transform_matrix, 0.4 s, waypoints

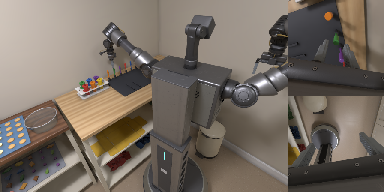R 428 -309 271, 0 0 -100, 0 -100 0, 110. L 196 814 147, -1 0 -100, 63 78 -1, 37. Base. Camera -635 -289 754, 60 54 -59, 63 -77 -7
right matrix: 1.000 0.000 -0.001 0.428 0.000 -1.000 -0.001 -0.309 -0.001 0.001 -1.000 0.271; gripper: 0.110
left matrix: -0.779 0.627 -0.012 0.196 0.627 0.779 -0.001 0.814 0.009 -0.008 -1.000 0.147; gripper: 0.037
base: 0.000 0.000 0.000

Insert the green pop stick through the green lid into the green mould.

right matrix: 1.000 0.000 0.000 0.427 0.000 -1.000 0.000 -0.310 0.000 0.000 -1.000 0.272
left matrix: -0.778 0.628 0.005 0.200 0.628 0.778 0.000 0.815 -0.004 0.003 -1.000 0.105
